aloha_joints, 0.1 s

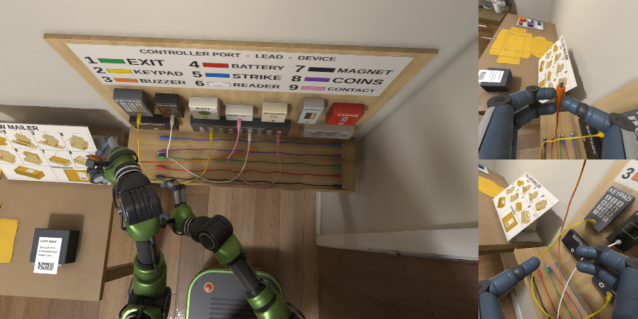R joints -40 6 99 38 -61 21, 524 229 211, 72 66 -19, 62 -49 62, 48, tips 0 -33 130, 12 32 131, -12 32 131. L joints -4 14 127 -34 -76 144, 575 361 384, 24 79 -57, 97 -17 17, 6, tips 0 13 129, 12 -11 131, -12 -8 130. Torso joints 691. Base. Camera 394 -37 1268, 22 3 -98, 5 -100 -2
[-0.066, 0.241, 2.219, -0.597, -1.333, 2.505, 0.04, 0.000, 0.013, 0.129, 0.012, -0.011, 0.131, -0.012, -0.008, 0.130, -0.690, 0.110, 1.729, 0.657, -1.067, 0.366, 0.38, 0.000, -0.033, 0.130, 0.012, 0.032, 0.131, -0.012, 0.032, 0.131, 0.691, 0.000, 0.000, 0.000]

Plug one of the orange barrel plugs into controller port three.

[-0.066, 0.240, 2.221, -0.597, -1.334, 2.505, 0.02, 0.000, 0.011, 0.127, 0.012, -0.010, 0.130, -0.012, -0.007, 0.129, -0.694, 0.224, 1.653, 0.723, -1.086, 0.399, 0.38, 0.000, -0.034, 0.130, 0.012, 0.033, 0.131, -0.012, 0.032, 0.131, 0.691, 0.000, 0.000, 0.000]
